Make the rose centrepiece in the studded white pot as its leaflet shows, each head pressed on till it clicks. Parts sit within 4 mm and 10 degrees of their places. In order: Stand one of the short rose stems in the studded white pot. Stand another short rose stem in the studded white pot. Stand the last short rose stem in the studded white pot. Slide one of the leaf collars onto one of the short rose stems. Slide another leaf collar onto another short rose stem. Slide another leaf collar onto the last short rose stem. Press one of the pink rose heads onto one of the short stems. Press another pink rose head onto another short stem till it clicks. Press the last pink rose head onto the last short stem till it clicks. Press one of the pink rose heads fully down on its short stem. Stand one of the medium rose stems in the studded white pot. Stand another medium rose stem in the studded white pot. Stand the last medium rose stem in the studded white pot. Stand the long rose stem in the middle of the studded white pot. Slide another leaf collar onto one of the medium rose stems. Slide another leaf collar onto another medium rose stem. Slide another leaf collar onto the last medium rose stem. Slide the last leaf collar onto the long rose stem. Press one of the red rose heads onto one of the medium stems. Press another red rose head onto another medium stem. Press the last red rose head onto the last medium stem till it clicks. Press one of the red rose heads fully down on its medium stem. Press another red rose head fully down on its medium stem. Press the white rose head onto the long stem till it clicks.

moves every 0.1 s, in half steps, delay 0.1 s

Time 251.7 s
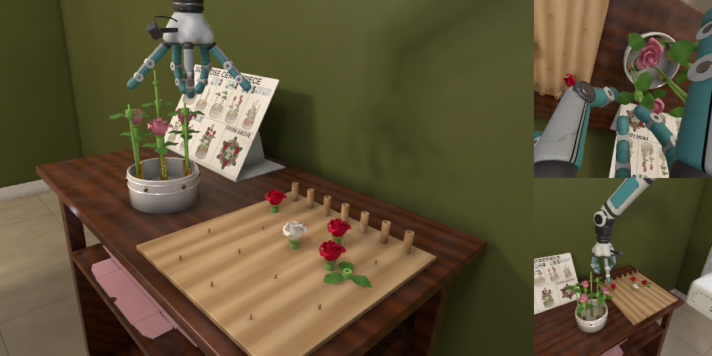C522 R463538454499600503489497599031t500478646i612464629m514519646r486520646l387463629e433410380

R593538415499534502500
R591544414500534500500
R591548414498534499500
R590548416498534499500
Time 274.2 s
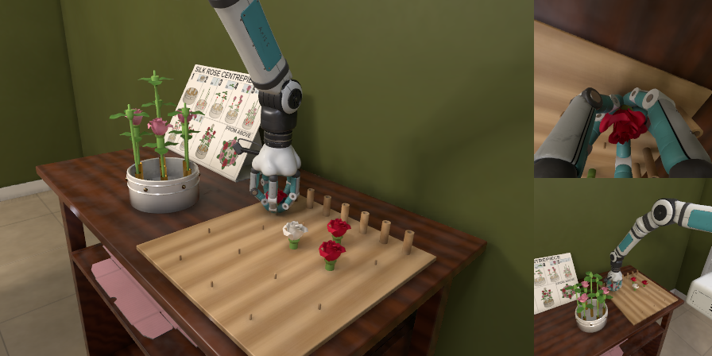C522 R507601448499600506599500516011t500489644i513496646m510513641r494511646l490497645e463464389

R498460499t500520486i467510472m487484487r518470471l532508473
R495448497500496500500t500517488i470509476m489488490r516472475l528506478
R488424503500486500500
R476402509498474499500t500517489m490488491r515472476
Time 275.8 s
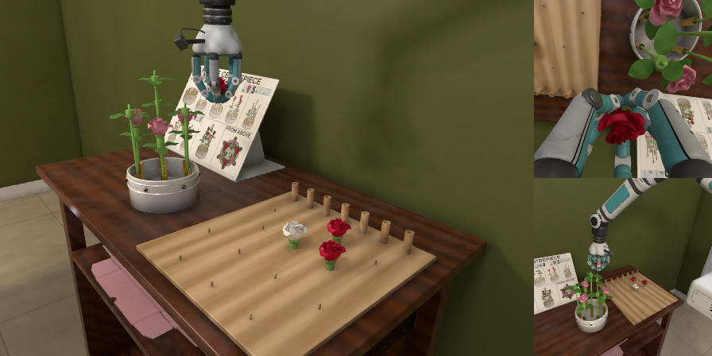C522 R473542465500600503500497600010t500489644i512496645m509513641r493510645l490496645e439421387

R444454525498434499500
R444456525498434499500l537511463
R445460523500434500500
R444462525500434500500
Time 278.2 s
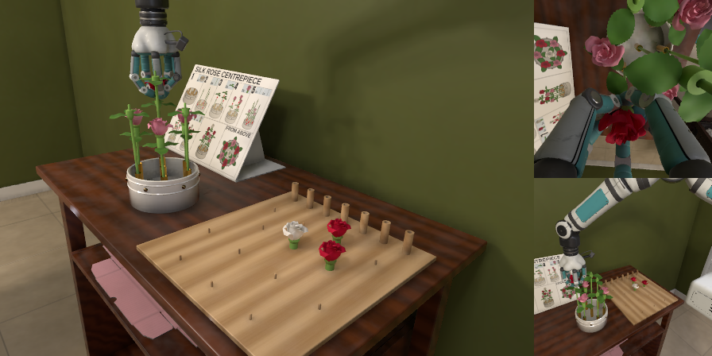C522 R437546482500600500400500508010t500489644i509491644m510513641r493509645l491496644e421428397

R501510494t499516490m491488491
R500514496500498500500t499519488i473518475m488485488r516467469l531507473
R500518496t499519486i468518469m485480482r520472468l533507469
R498508495504500497500t500523481i467515468m484474478r526478470l531515468
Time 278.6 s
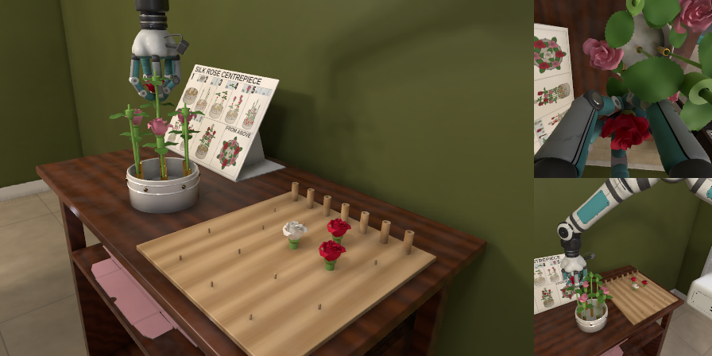C522 R437547482500600500400500507009t500492643i508495643m509516641r490500642l495495643e422429397

R498494495509500495500i470514470
R498490495506500496500r527478469
R500492496504500497500i468511469m485474478l532515467
Rt500518486i473509477m488479485r524481476l527513475
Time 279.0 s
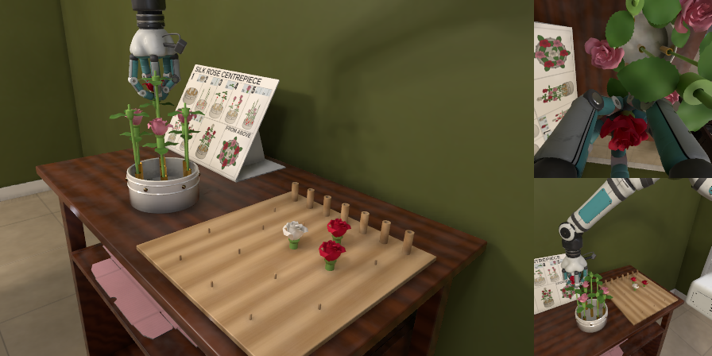C522 R437547482503600504400502507010t500491643i507497643m508516641r488502643l494495643e421426396

Rt500517487i475508479m490481487r523482478l525512478
Rt500520484i471510474m487477482r526478472l529513472
R499494497t500524480i467511468m484473477r528475466l533514466
R499486497496500503500t500524480r528475466
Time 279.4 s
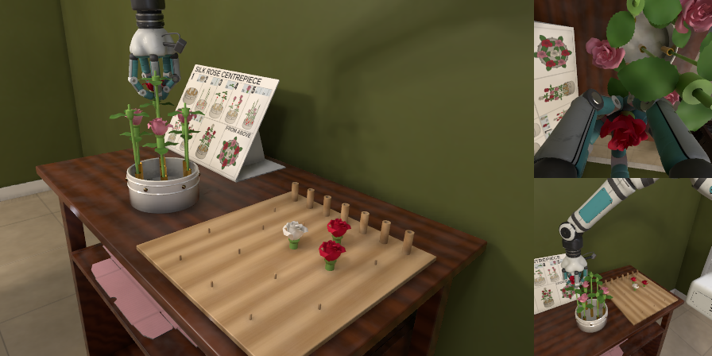C522 R437546482503600505400502507011t500491644i507498643m508517641r488503644l493496644e421425396

R499482497m485473477
hold
Rt500520484i472509474m488476482r525478472l530512472
Rt500514489i479508482m492482489r521483480l525510480
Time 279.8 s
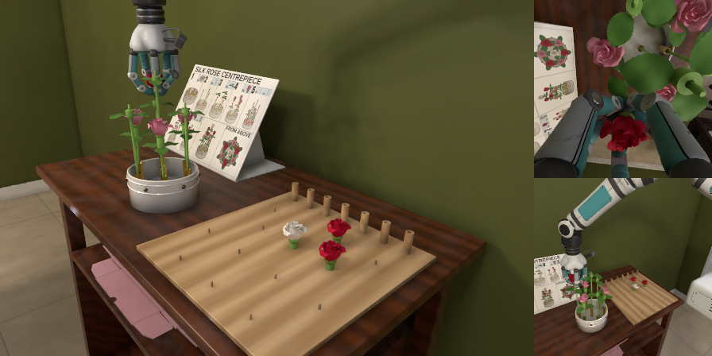C522 R437544482502600503400501507011t500491643i507498643m508517641r488503644l493496644e421425395

Rt500508493i487506489m496488494r516489487l519507487
Rt500503497i495504496m501495499r510496494l512505494
Rt500497500i503501501m505502502r504502499l504502499
Rt500496501i504501502m505503503r503502500l502502500
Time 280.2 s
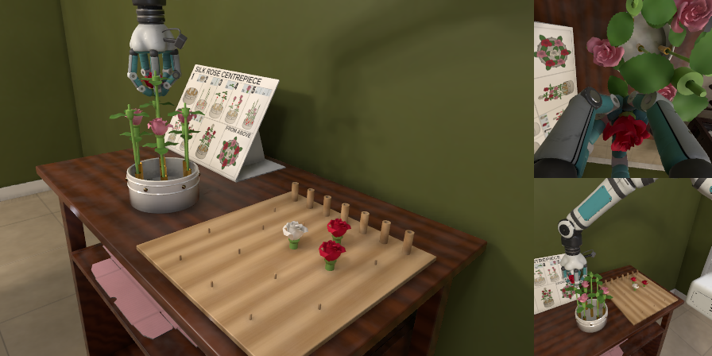C522 R437544482502600503400501507017t500488644i509497643m512518643r487507645l493496645e421425395

Rr503501499
Rm501501501
Ri500501500
Ri499500500
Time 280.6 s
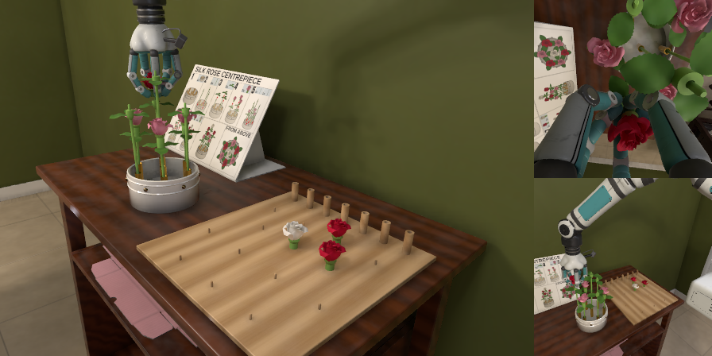C522 R437544482502600503400501507021t500485645i511498645m515521645r488509645l493496646e421425395

hold
Rt500501500
Rl501502499
hold
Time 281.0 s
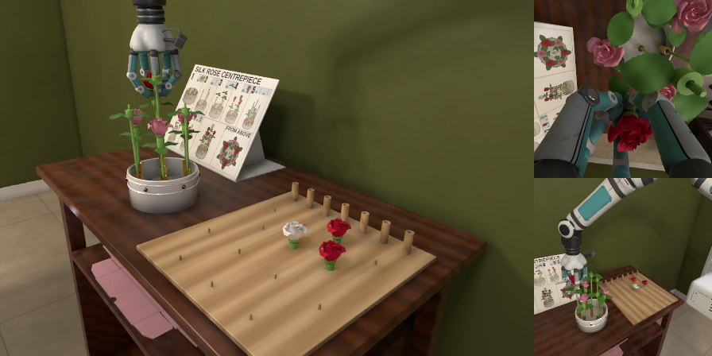C522 R437544482502600503400501507021t500485645i510497645m515521645r488509645l493497645e421425395

Rr503498499l501501499
Ri499500500l501501499
hold
hold
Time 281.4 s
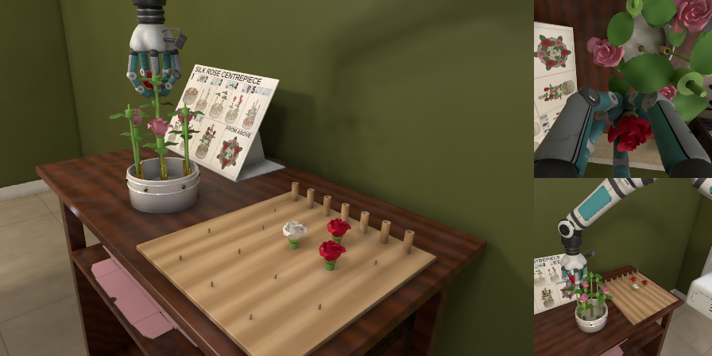C522 R437544482502600503400501507021t500485645i510497645m515521645r488509646l493497645e421425395

hold
hold
Rt500501500
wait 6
Ri499500499
Rt500501499
hold
hold
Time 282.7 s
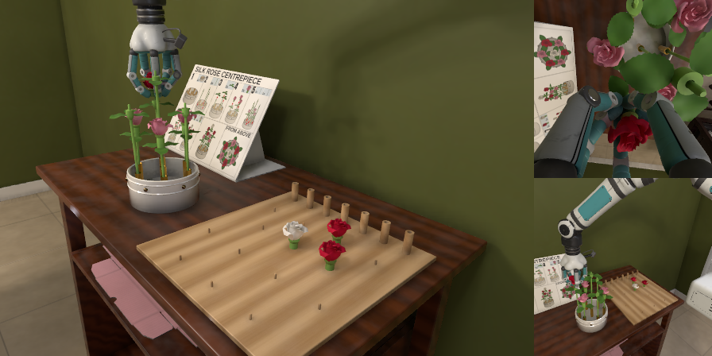C522 R437544482502600503400501507021t500486645i510497644m515521645r488509646l493497645e421425395

hold
hold
Rt500502500l501501499
hold
hold
hold
Rl501501499
hold
hold
hold
Rr504498498
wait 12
Rr503498498
hold
hold
hold
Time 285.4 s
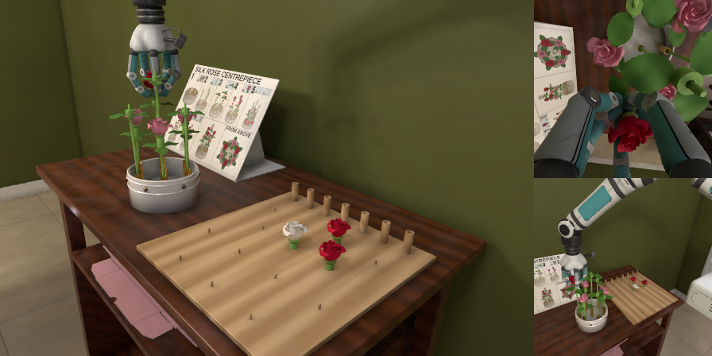C522 R437544482502600503400501507020t500486645i510497644m515521645r488509646l493497645e421425395

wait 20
Rt500502500
hold
hold
Rt500502499m500499499r504497498
hold
Rt500502499
hold
hold
hold
hold
hold
hold
hold
hold
Rl502501499
hold
hold
Rr503497498
hold
hold
hold
hold
hold
hold
hold
hold
hold
hold
hold
hold
hold
Rl502501499
hold
hold
hold
hold
Rt500501499
hold
hold
hold
Rr502497498l502501499
hold
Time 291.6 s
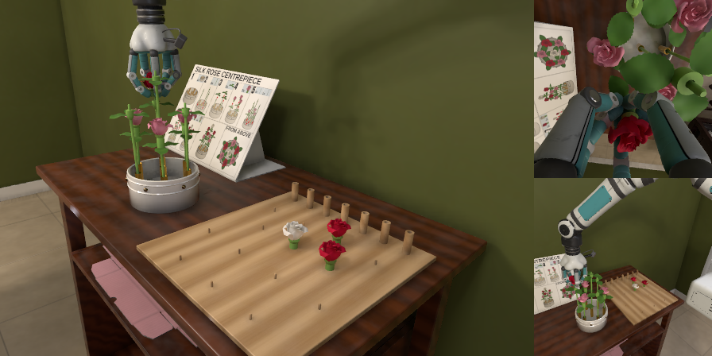C522 R437544482502600503400501507020t500486645i510497644m515520645r488509646l493497645e421425395

hold
hold
hold
hold
hold
hold
Rl503501499
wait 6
R497498496500498500500
R495498496499496502500t500500499i501499500m499499501r500499499l500500499
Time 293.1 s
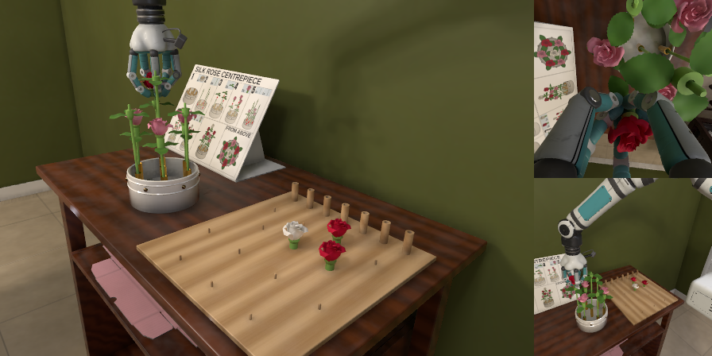C522 R437544482502600503400501507020t500486645i510497644m515520645r488509646l493497646e421425395

R495500497497494501500t500496500i506498501r497503500l495498500
R493504497497490501500t500493501i510497502m498498502r495507501l490497501
R491506496497490501500i510497502m498498501r495507501l490497501
R493504497497492501500t500496501r498506501
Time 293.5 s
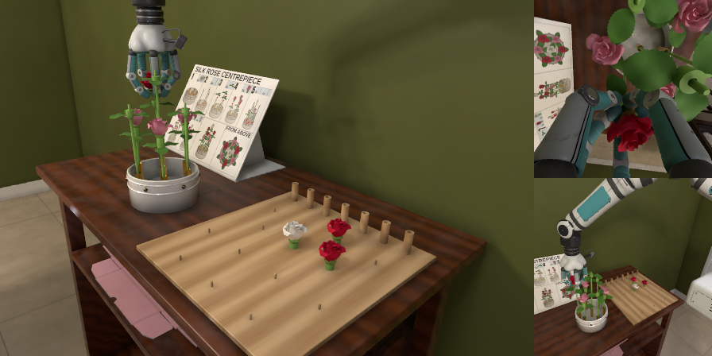C522 R435545481501600501400501501026t500481646i516495646m514519646r485513646l487495646e420426396

Ri503499501r501503500l496499501
R499500497l497500500
Rr502500500l498500500
hold
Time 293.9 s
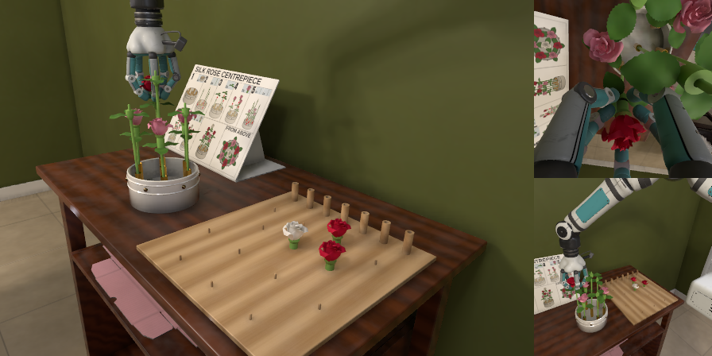C522 R435546481500600500400500498029t500479646i521493647m513518646r485517646l482494646e420427397

hold
R498496499495498491500r501500500l499500500
R497496501491496482500r501500500
R493496501488496479500r501500500
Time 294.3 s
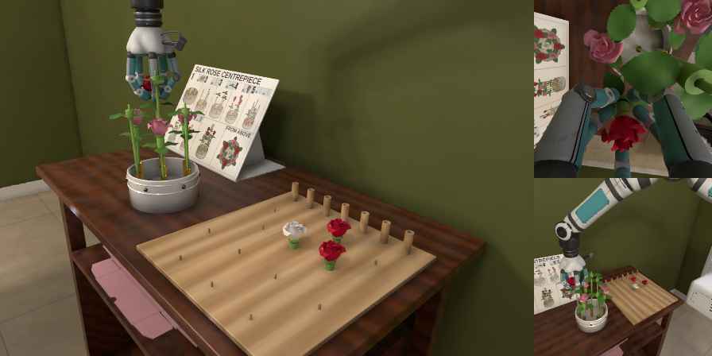C522 R435546482503600499400503498028t500479646i521493647m513518646r486517647l481494646e419428397

R494496499487498476500r501500500
R496496500491498482500r501500500
R498498499494498489500
hold
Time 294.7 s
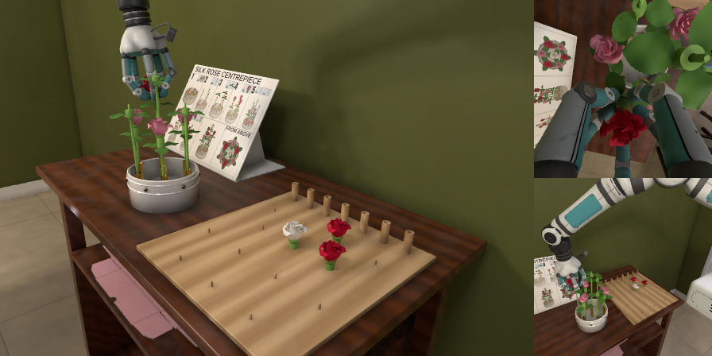C522 R434546482518598490402518495028t500479646i521493647m513518646r487517646l480494646e415432400

hold
hold
Rt500503500i496501500m498498500r502498500l503501500
Rt500507500i495502500m496495500r504495500l504501500
Rt500505500i495502500m494492500r504494500l504501500
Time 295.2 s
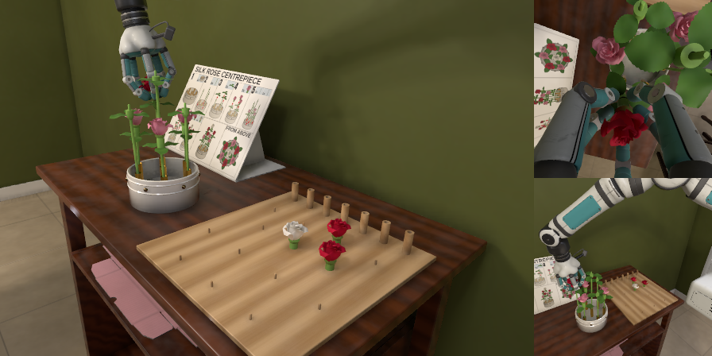C522 R434546482521597489402520494025t500480646i519494647m512517647r488517647l481494646e414433401

Rt500505500i494502500m497496500r503496500l505501500
Rt500505500i494502500m497496500r503496500l505501500
Rt500500499i497501499m500499500l505501500
Rt500503498i495501497m497495498r503497498l503501498
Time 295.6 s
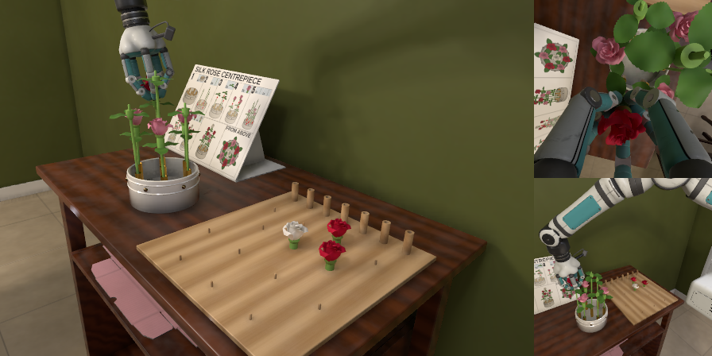C522 R434546482521597489402520494014t500485647i515495648m508512647r491512647l486495647e414433401

Rt500506496i491503494m494491494r505494495l507502495
hold
Rm495493495
Rm496494496r503496497
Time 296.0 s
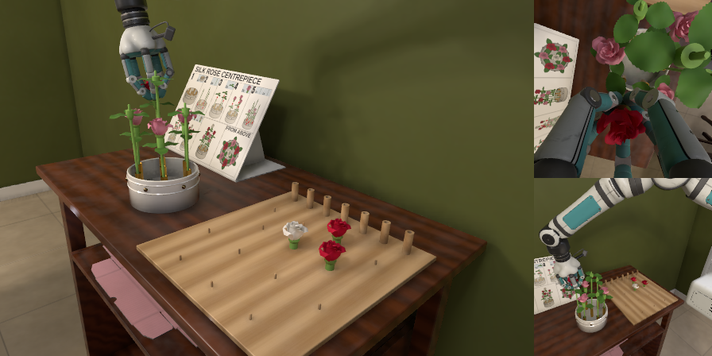C522 R434546482521597489402520494011t500485646i514496647m507510646r493510646l487495646e414433401

Ri492502495
Rt500506497
hold
hold
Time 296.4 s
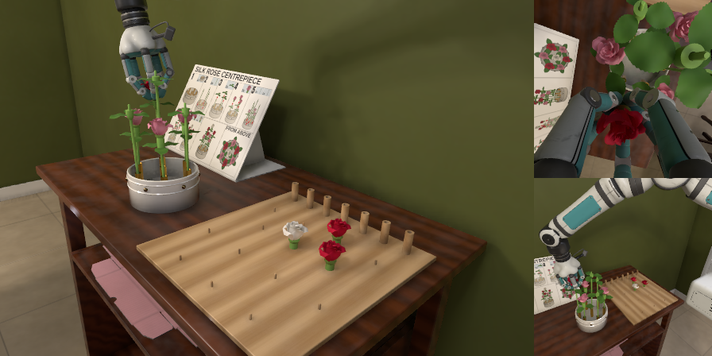C522 R434546482521597489402520494011t500485646i514496646m507510646r492510646l487495646e414433401

R502496496503500504500t500512494i484504491m492487491r508490493l513505492
R502496496505500509500t500519488i475508482m486479482r514481484l523508483
R504496495507500512500t500522485i470509477m483475476r517477479l527510478
R507498494508500515500t500522485
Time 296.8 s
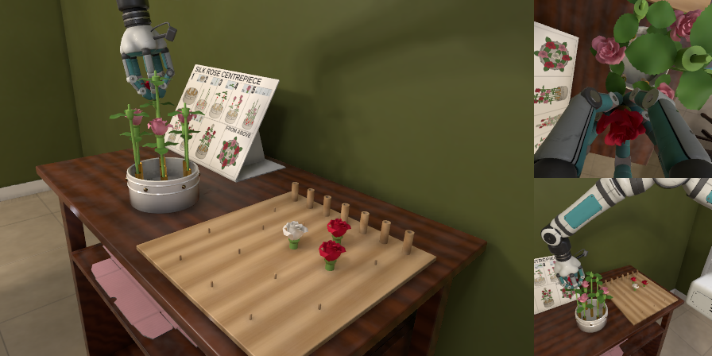C522 R434546482518598491402517494009t500486646i513496646m507510646r493509645l488496645e415432400

R508498493509500518500
R508498493509500519500l527509479
R506496496508500515500
R504498495507500510500
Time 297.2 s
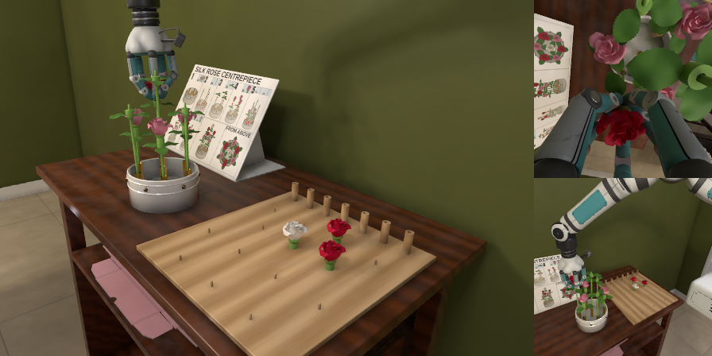C522 R435546482505600497400505495009t500487646i512496646m506510645r493509645l488496645e419428398

hold
hold
hold
R503498495501500507500
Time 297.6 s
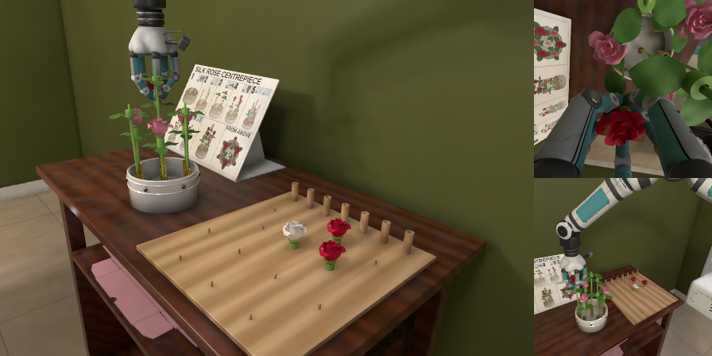C522 R436546482500600500400501495009t500487646i512496646m506510645r493509645l488496645e421427397

R503500493500500513500
R503504493
R500508496
R499508497
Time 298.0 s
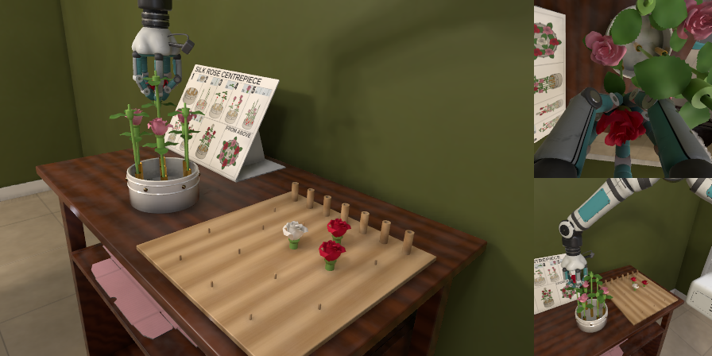C522 R436547481495600500400495495009t500487646i512496646m506510645r493509645l488496645e423428397

R500508496t500523483i469508475m483473475r518477477l528509477
R500508496t500526481i466509471m481471470r520474473l531510473
R500508496t500528478i463510466m479468465r522471468l534511469
Rt500529477i462511464m478467463r522470466l536511467
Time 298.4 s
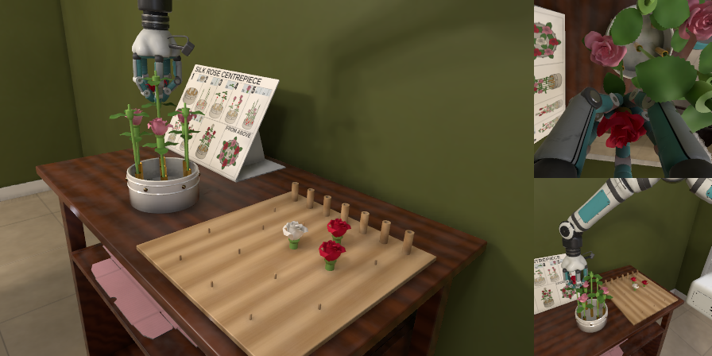C522 R436547481495600500400495495008t500487645i512496645m506510645r493509645l488496644e423429397

hold
R498508495
R498510495
R498512495
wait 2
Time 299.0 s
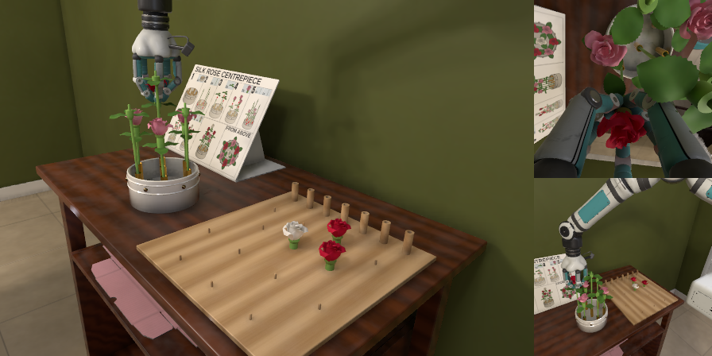C522 R436547481495600501400495495008t500487645i512497645m506510645r493509645l488496644e423429397

R501516494
R501518494
Rt500528478i462512464m478468463r523469464l536512466
hold
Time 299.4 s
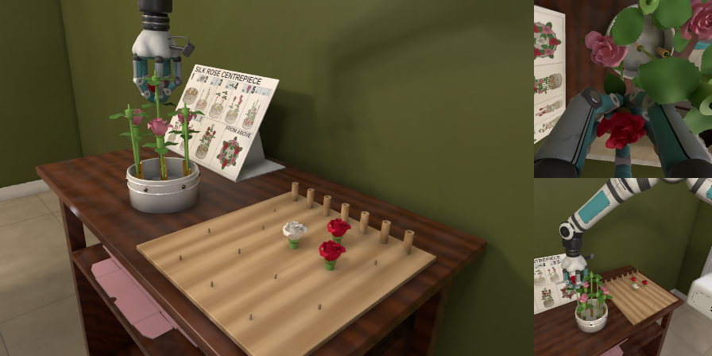C522 R436548481495600501400495495008t500488645i512497645m506510645r493509645l488496644e423429397

hold
R498502495505500498500
R499490493509500495500
R499490493
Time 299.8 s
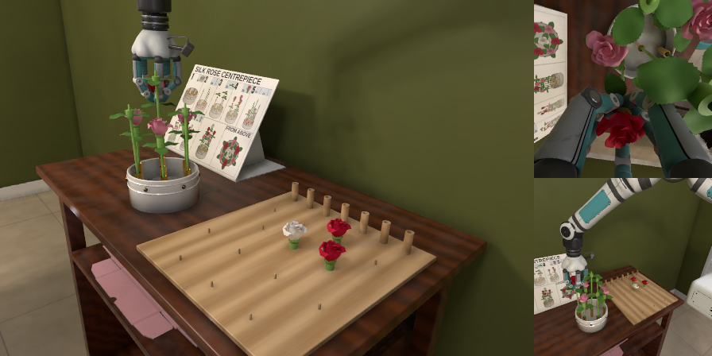C522 R436547481497600504400497495008t500487645i512498645m505510645r492509645l488496644e422426396

Rt500526480i464510468m480469467r522471468l534512469
R499494497t500521486i470508476m484474476r519476476l528510477
Rt500520487i472507478m485474478r519478478l527510479
hold
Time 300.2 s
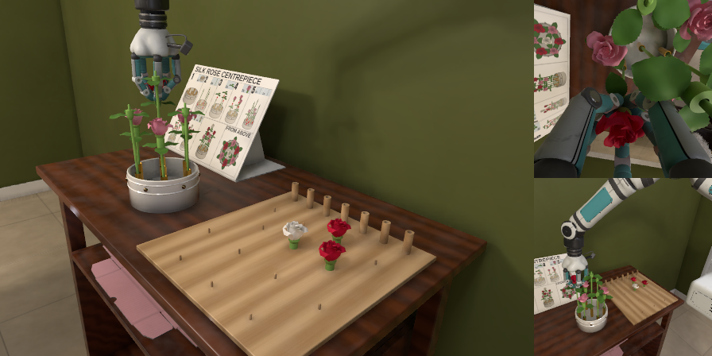C522 R436546481497600504400497495009t500487645i512498645m505510645r492509645l488495645e422425395

Rt500521486l527511478
hold
Rt500518489i475506482m486478481r516480482l524509482
R501500498t500513492i481504488m490483487r512486488l517507488
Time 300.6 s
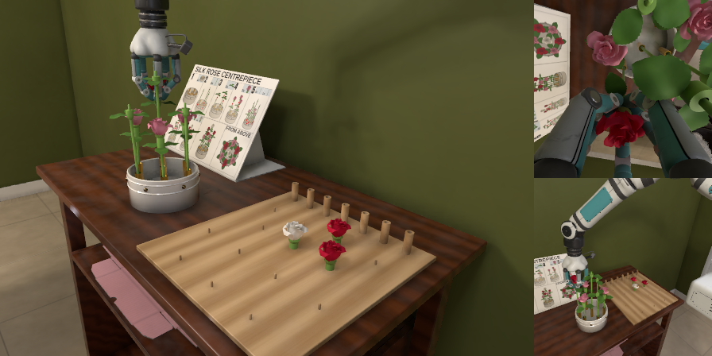C522 R436546481497600504400497495009t500487645i512497645m506510645r492509645l488496645e422425395

R501504498498500499500t500509495i486503492m493487492r509490492l512505492
R501502498489500495500t500507497i490502495m496491495r507493495l509504495
R500498500482500492500t500505497i493501496m497493496r505495496l506503496
R497498501487500494500t500504498i494501497m498495497r504497498l504502498
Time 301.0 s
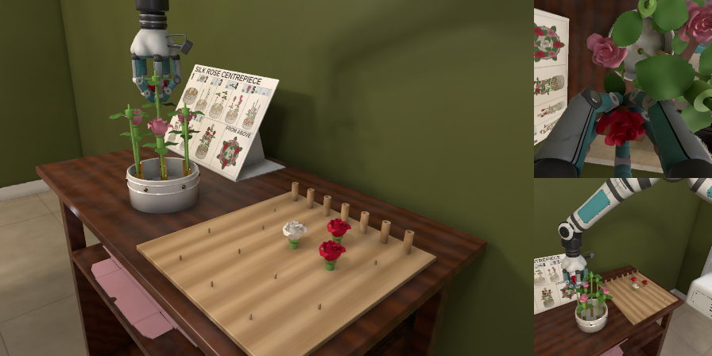C522 R437547481499600499400499495010t500486646i513496646m507510646r492510646l487496645e422428397

Rt500503499i496501498m498496498r502498499l503502499
Rl502501499
Rm498496498
Rt500502498i497501498m499497498r501499498
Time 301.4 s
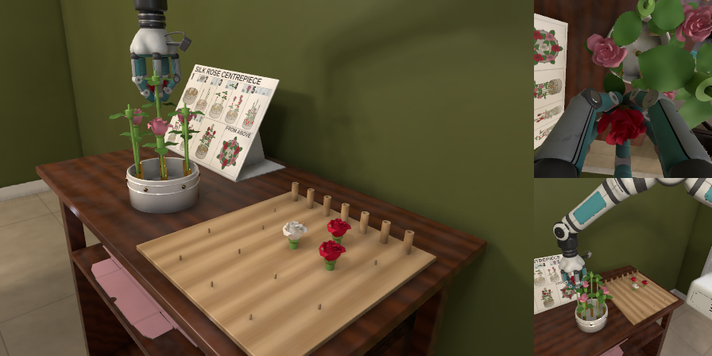C522 R436547481501600495400501495012t500485646i514496647m507511646r492511646l486496646e421430399

Rm499498499r501499499l502500499
Rt500501500i499500500m499499500l501500500
Rt500500501i499500500m499500500r500500501l500500501
Ri501500500m500500499l499500500
Rt500499500m501500500r500501500
Ri501500500m501501500r499501500l499500500
Rt500498500i502499500m501502500r499502500l498499500
Rt500498500m501502500l498499500
Rm502502500r499502500
hold
Rr499501500
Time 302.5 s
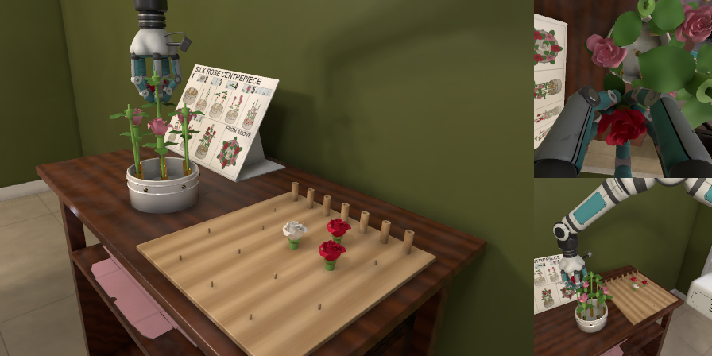C522 R436547481501600495400501495019t500482647i517495647m510514647r490514647l483494646e421431399

hold
hold
R499494502490500498500t500499500i502499500m501501500r499502500l498500501
R498492508481500493500t500495500i505498500m503504500r497504500l495499501
R498494510479500492500t500492500i508497500m505507500r495507500l492497501
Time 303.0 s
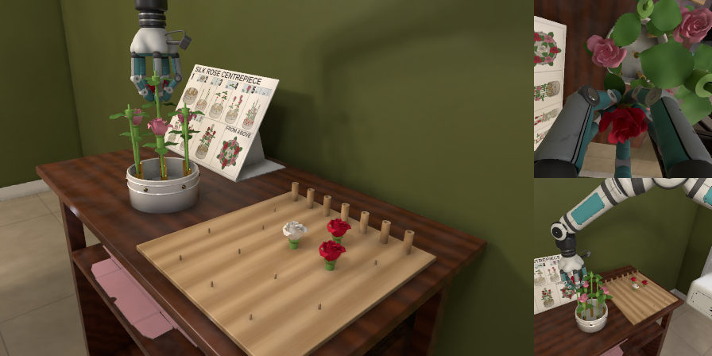C522 R436546482503599488400503495023t500480647i518494647m511516647r489516646l482494647e420435401

R497496505480500495500t500490499i510497500m507509500r494509500l490497500
R497498505488500497500t500489500i511496500m507509500r493510500l489496500
R497498505496500498500t500489500i511496500m507510500r493510500l488496500
Rt500489500i512496500m507510500r493510500l488496500
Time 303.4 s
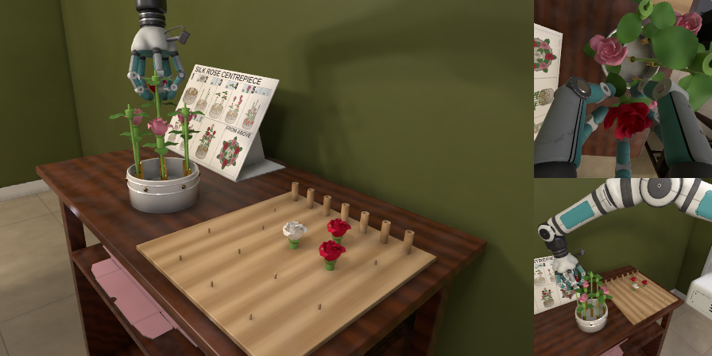C522 R436546484506597478400505494045t500469647i529491647m518524646r482525646l472491647e419443404

R499498497498500499500t500489500i512496500m507510500r493510500l488496500
R499496502492500498500t500489500i511496500m507509500r493509500l489497500
R499496502488500497500
R499492497i504499500l496499500
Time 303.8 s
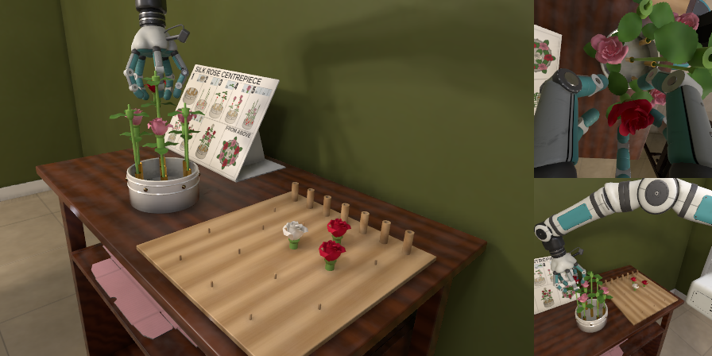C522 R436546485507596474400506494073t500455647i542486647m526536646r474536646l458486647e419448406

R498480495
R499468493
R499464493
R500476496
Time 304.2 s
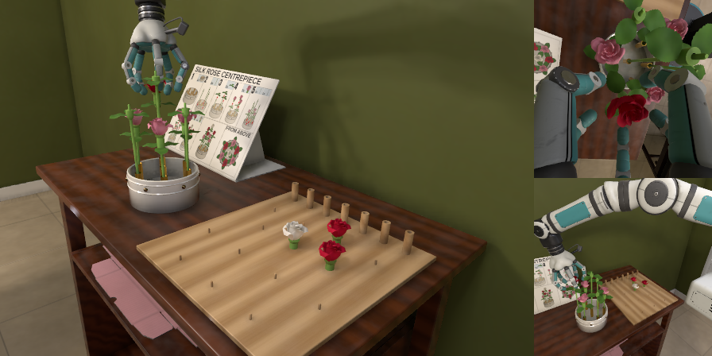C522 R436541484508596472400506494078t500453647i544486647m527538646r472538646l456486647e418447405

hold
hold
R497510496506502501500
R496518498511506501500
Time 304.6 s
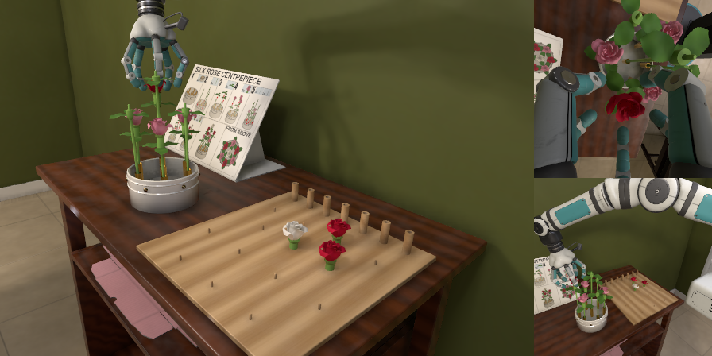C522 R436540485508596473400506494078t500453647i544486647m527538646r472538646l455486647e418447405

R496520500511506501500
R497518501510506502500
R498512499506504501500
hold
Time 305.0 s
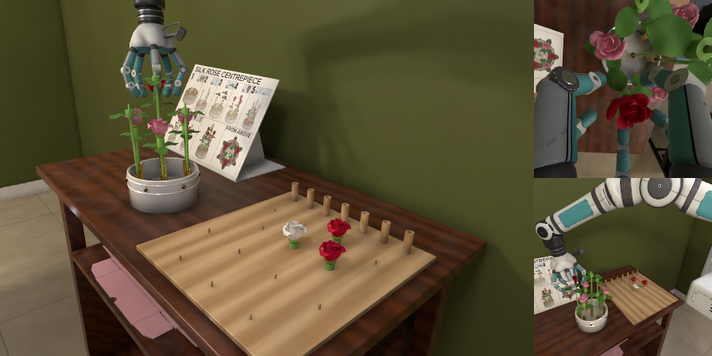C522 R435545485506598480400505499078t500453647i544486647m527538646r472538646l455486647e419444404

hold
hold
R500498496t500504500i497501500m498497500r502497500l504501500
R500500496t500508500i493502500m496495500r504495500l507502500
R500498496t500510500i490503500m494492500r506492500l510503500
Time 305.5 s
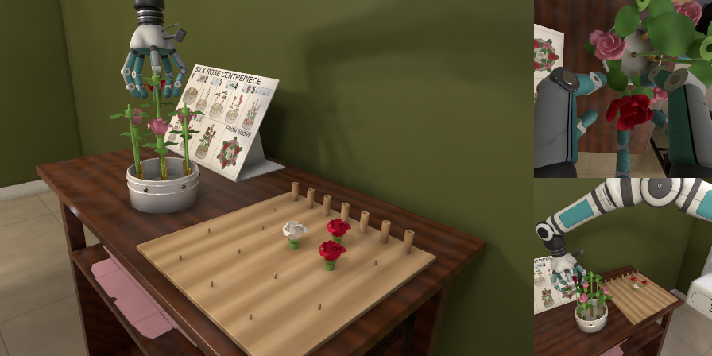C522 R435545485506598480400506499075t500455647i543486647m527537646r473537646l457486647e419443404

R500496496502500501500t500511500i489504500m494491500r506491500l511503500
Rt500511500i489504500m493490500r507491500l511503500
R501496494502500501500t500511500i489504500m493490500r507490500l511504500
R501498494504500502500t500511500i489504500m493490500r507490500l511504500
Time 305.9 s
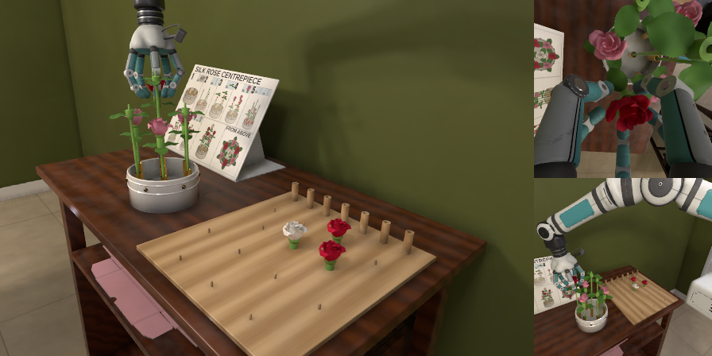C522 R435545485505598481400505499045t500471647i529491647m518525647r482525647l471490647e419442404

R501498494506500501500t500511500i488504500m493491500r507490500l512504500
Rt500511500i488504500m493491500r507490500l512504500
R500496496504500502500t500511499i499500499m493490499r507490499l512504499
R500498496505500503500t500500499m496495499r504495499l506502499
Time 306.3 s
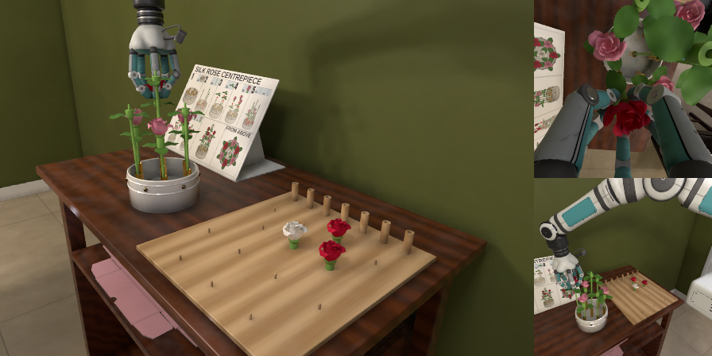C522 R435546484505599484400505499023t500481648i520494648m512516647r489515647l483495648e419440403

R500498496506500501500m500500499r503495500l505501499
R501496494506500501500t500506497i491503497m496494496r502497498l504501497
R501496494505500503500t500511496i485505495m494492495r504494495l508503495
R501496494505500503500t500512495i483505493m492489493r506492493l510504493
